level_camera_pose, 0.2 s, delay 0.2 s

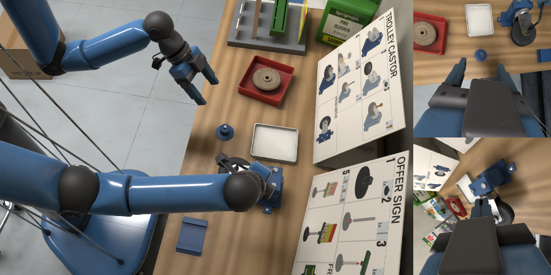R 123 824 349, 33 82 47, -47 58 -67, 5. L -19 777 598, 51 82 -26, -45 0 -89, 70. Base. Camera 962, -2 87 50, 100 3 0
R531706337533582547453558433005 L495694400551582474455500411070 B500500500

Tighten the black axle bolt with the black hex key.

R525706332548582531431558456000
